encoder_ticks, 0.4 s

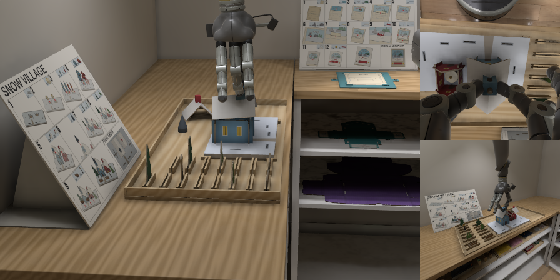R joints -39 50 -61 106 -108 -75 71, 567 -31 155, -9 6 -99, 6 100 6, 15, tips 0 -21 175, 30 95 176, 0 18 177, -30 102 174. Torso joints 798. Base. Camera 524 1552 531, 7 -95 -31, -100 -7 -2
1601,2611,1359,3250,815,1195,2857,15,0,-21,175,30,95,176,0,18,177,-30,102,174,798,0,0,2048

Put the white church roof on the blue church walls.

1609,2614,1367,3251,825,1198,2851,0,0,6,162,30,95,176,0,-24,153,-30,108,170,798,0,0,2048
